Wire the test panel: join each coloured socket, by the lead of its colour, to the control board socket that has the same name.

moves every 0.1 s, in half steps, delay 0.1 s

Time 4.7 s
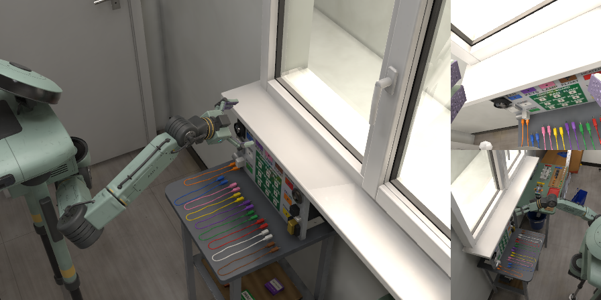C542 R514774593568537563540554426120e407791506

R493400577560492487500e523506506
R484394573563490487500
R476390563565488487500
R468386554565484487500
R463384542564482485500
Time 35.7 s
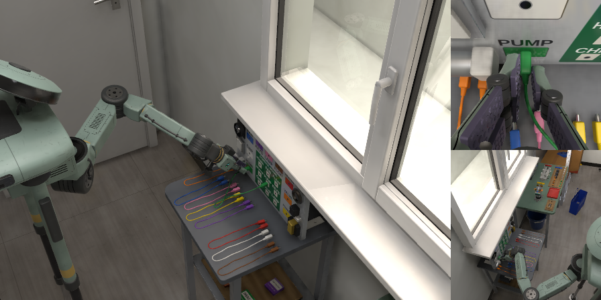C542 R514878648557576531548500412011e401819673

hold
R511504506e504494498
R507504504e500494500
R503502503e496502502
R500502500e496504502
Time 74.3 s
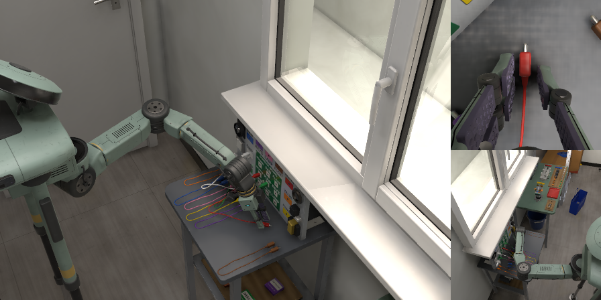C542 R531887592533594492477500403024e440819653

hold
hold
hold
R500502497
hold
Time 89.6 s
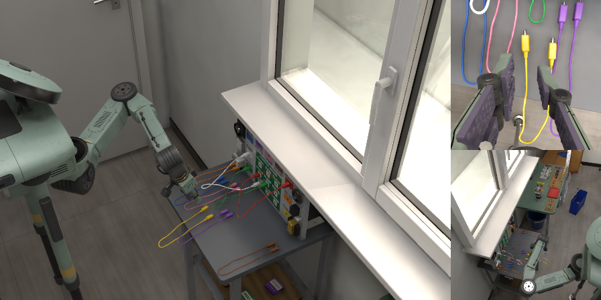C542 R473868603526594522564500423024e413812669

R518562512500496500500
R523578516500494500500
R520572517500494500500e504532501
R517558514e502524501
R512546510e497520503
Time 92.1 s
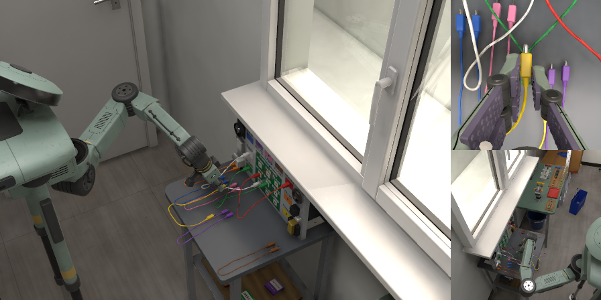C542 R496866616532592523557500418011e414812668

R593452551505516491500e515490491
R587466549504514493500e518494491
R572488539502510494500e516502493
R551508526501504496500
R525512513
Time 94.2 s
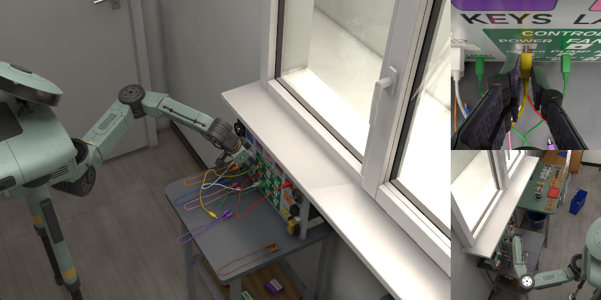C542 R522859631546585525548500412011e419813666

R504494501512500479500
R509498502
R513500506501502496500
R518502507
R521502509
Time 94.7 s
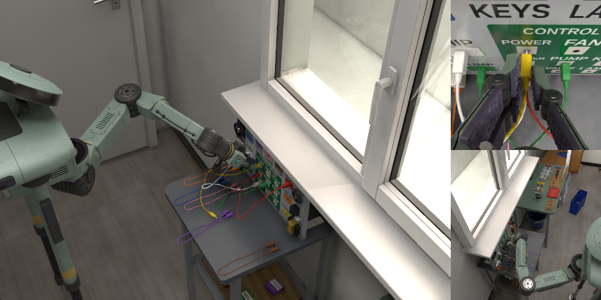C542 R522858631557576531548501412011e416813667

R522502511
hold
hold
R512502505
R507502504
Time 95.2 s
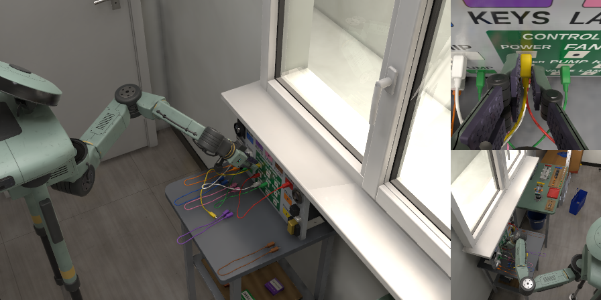C542 R523858632557576531547500412011e417813667

R503500500
R498500499
hold
hold
hold
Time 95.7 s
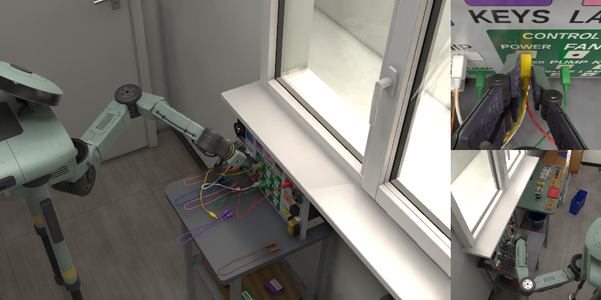C542 R523858632558575531547500412011e416814668

hold
R500500497
hold
hold
R497500497500500500513
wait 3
R502500501
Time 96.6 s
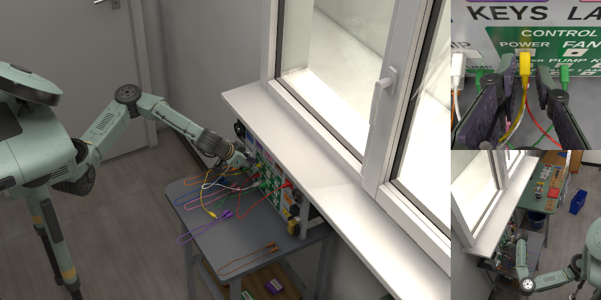C542 R523858631558575531547500412024e416814668

hold
hold
hold
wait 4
R485478493499502502500e492482501
R469460485499508502500e478474505
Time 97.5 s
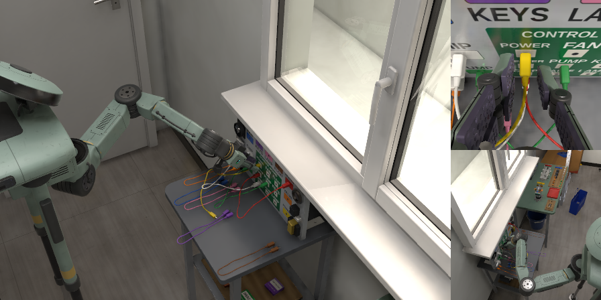C542 R523858631558575531547500412024e416814668

R463452479499518504500e465476510
R464462481496530507500e457486514
R467470480497534510500
R464474481497536510500
R459482477497538510500
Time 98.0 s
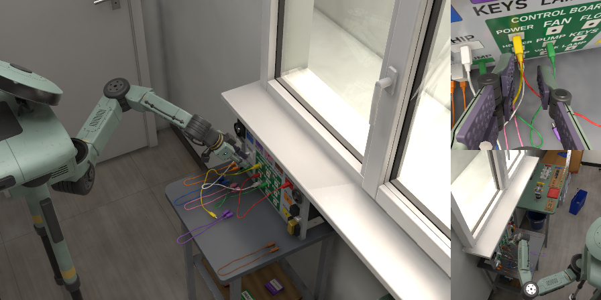C542 R514848626559579517528501404024e407809670

R457490480497538510500
R457500480500536510500e465510510
R455510479500536510500e467510509
R458518478500536510500
R460524483501536511500
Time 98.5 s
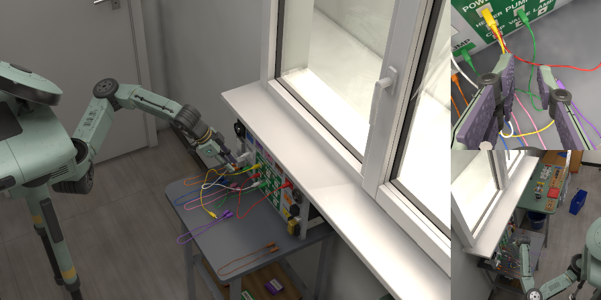C542 R503847621554584498495500400024e397811673

R462530484501536511500
R463532485502536510500
R463536485504536511500
R465534486504536511500
R466534485504536511500e493514502
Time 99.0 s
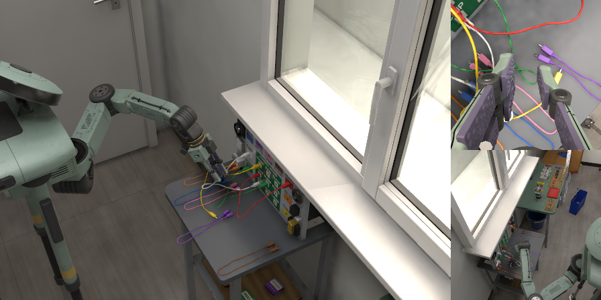C542 R493855616543589484463501407024e393818675

R465534486505536509500
R465534486505536509500
R465534486505536509500
R465534486506536508500
R467532486508534506500
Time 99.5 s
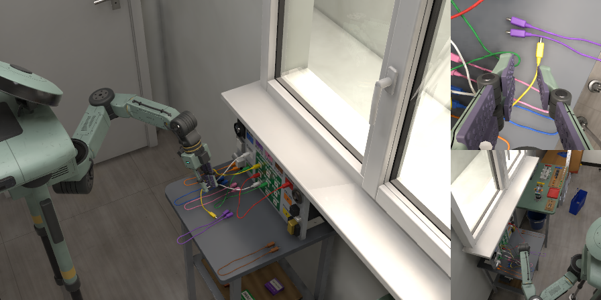C542 R484864613529593476435500424024e391823675

R478522489503522505500
hold
hold
hold
R508530491501496498500e508504499
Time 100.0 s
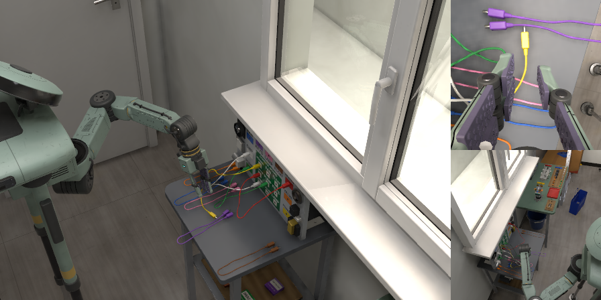C542 R480868611523594474426500433024e391826675

R517560480501494498500
R520576475500492500500
R521570478
R515560481498496499500
R511546486e511518496
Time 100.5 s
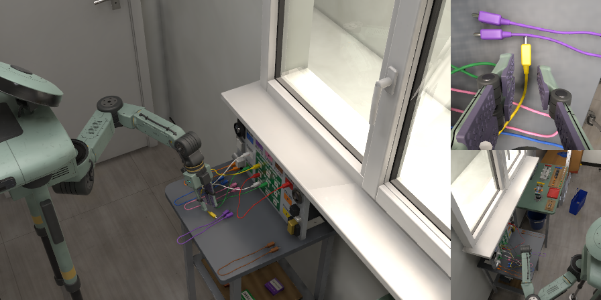C542 R484883606524594476429500429024e396831674

R506526492e508504496
R503508497e504502498
Re500504500
hold
R501504498500500500476
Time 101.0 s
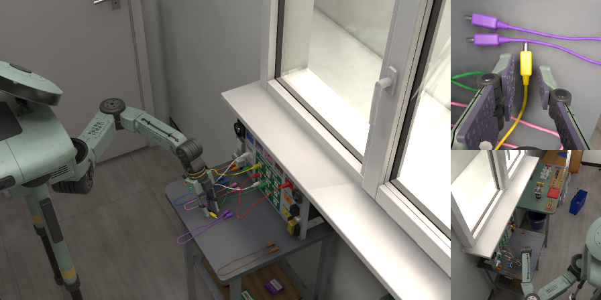C542 R485887605525594476430501429024e398834674

hold
hold
hold
hold
hold
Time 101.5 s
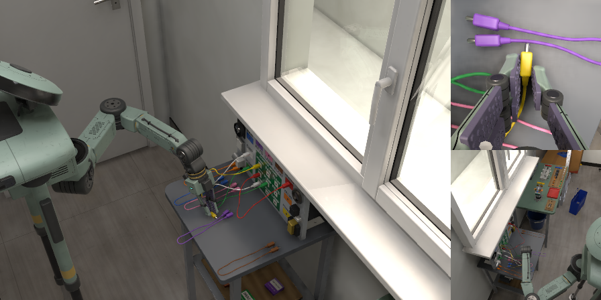C542 R486887605526594477430501429012e398833674

hold
hold
R491472505499496502500
R481440513497492500500
R477410522498480499500
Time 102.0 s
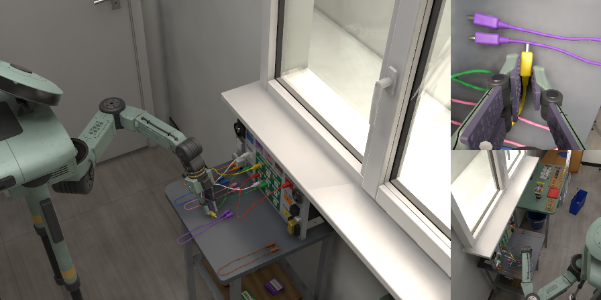C542 R485884606526594477431501427011e397833674

R478400523497470497500
R485396511497464497500e476436504
R497396495497462497500e496424499
R519418464498462496500
R544448438498462496500
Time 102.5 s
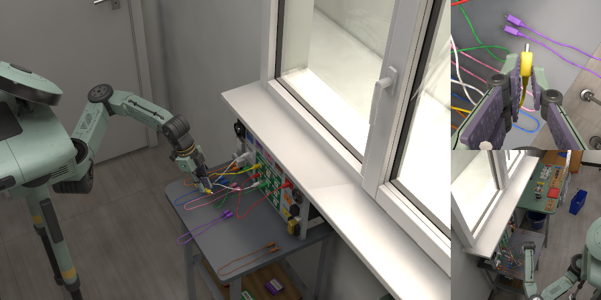C542 R481858608534593483454501411011e391819675

R559482419498460496500
R566506414498460496500e614456456
R566522417498462493500e613466445
R568530421498462493500e609476440
R574536432499462494500e609486431
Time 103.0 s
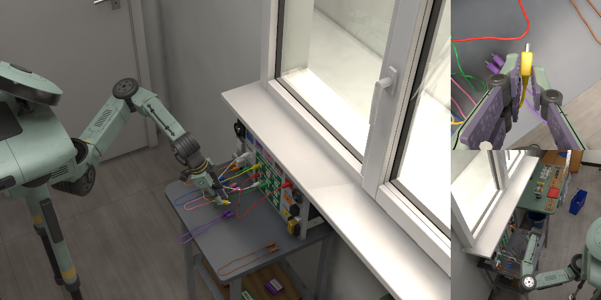C542 R497857588541591495487500401011e416806666

R583540447499462494500e600498429
R591544469499462494500e585510435
R595548488499462494500e572520441
R596550512501462496500e559528450
R592550530502462494500e547526456
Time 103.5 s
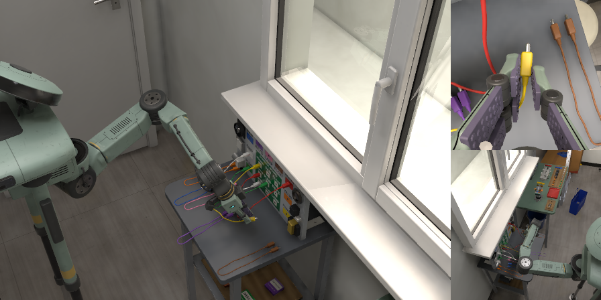C542 R519867578544590510521500402011e441806649

R589548543502462494500e539528462
R581546543502466494500e532530467
R563538539501478496500e525528476
R544528528501490498500e514522486
R523514516e505508494
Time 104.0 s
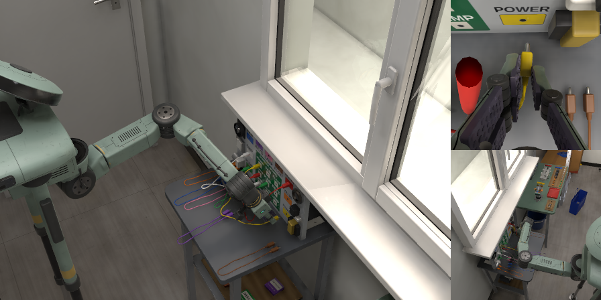C542 R539878587542588522547500412011e451813639

Re501504498
hold
hold
R506502505500492500500
R512502507500486500500
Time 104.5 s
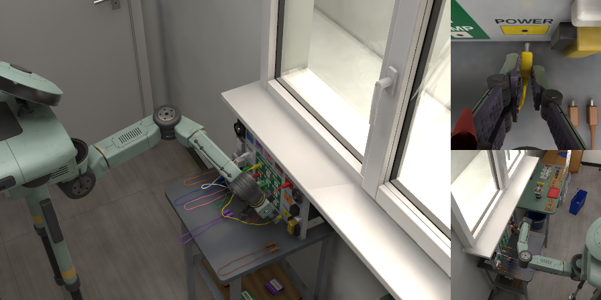C542 R541879588542588523547500412011e452814638

R514502509
R511502506500496500500
R509500505
R507500504
R507500504
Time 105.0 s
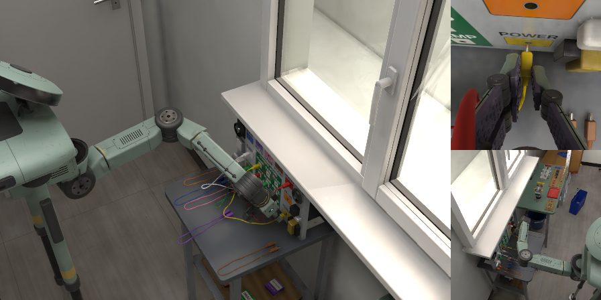C542 R544879590541588526553500415011e454815636

R506500505501500498500
R503496503506500489500
R502492501512500479500
R502490501514500473500e495482503
R502490501516500474500
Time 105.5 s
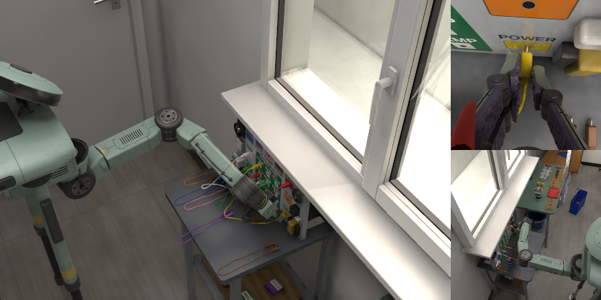C542 R544879590548582530553500415011e453815636

R505496504511500483500
R509500505
R512500507
R515502510
R517502511
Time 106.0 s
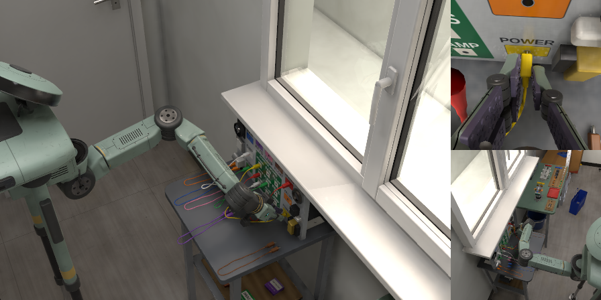C542 R545878590555576535553501415011e453813636

R517504511
R514504509
hold
R514504509
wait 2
R511504506
R506502505
R502502501
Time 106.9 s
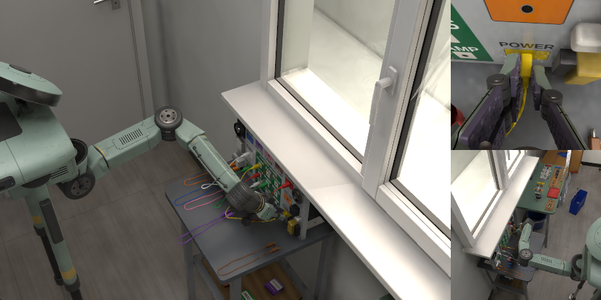C542 R546878591555576535553501415011e453813636

R497500500
hold
hold
R497500500500500500513
hold
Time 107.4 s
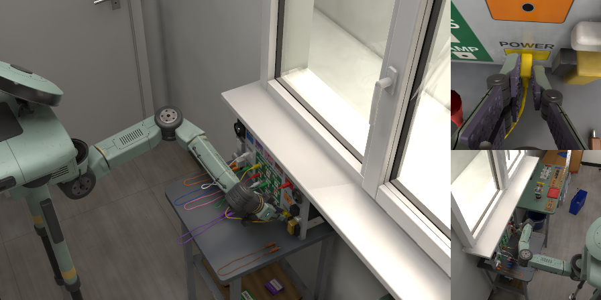C542 R546879591556576535552500415011e453814636

hold
hold
hold
hold
R483476489500500500493
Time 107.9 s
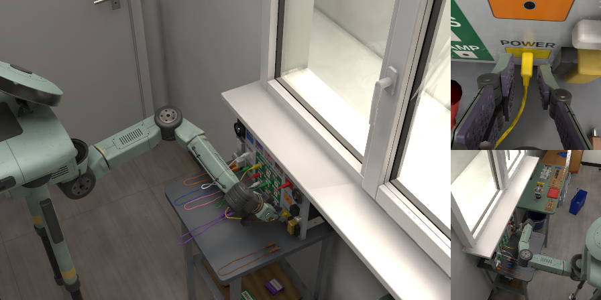C542 R545878591556576535552500415024e453813637

R462448477e491466505
R446426468e487448503
R437420466e485446503
R432418472e479446506
R426414480e473446511
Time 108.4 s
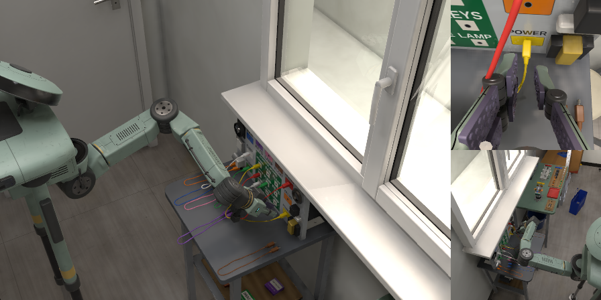C542 R535865585556575534552500415017e450805638

R422420500e461450525
R418432523499498502500e453476544
R421454554496498507500e442508567
R429476579494498513500
R437498596492496516500
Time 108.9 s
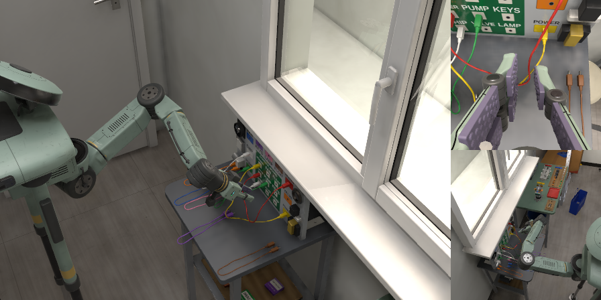C542 R516847587555576534552500415017e440797647

R444512599490496515500e412520572
R444522602489498517500e408528567
R446526600492498516500e408532561
R447532596492498516500e410536553
R447536596492496516500e409532544
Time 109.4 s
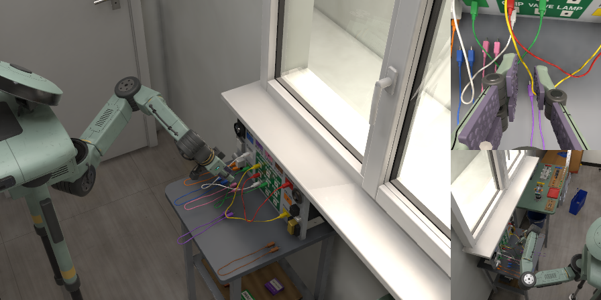C542 R500850612544586528554500416017e417804665

R447538596490496515500e407532537
R448538594490498515500e411534530
R454536581491498514500e425534521
R462532568493498512500e443524513
R477520541496498507500
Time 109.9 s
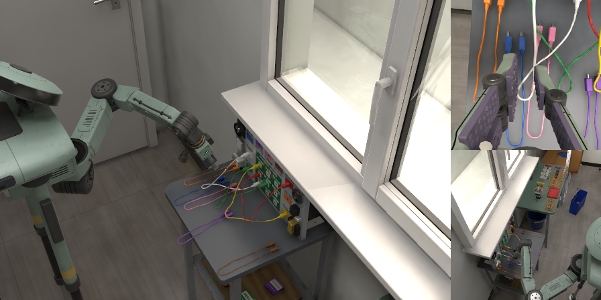C542 R487859636532593521556500417017e394813674

R492508516
R500500500
hold
hold
hold
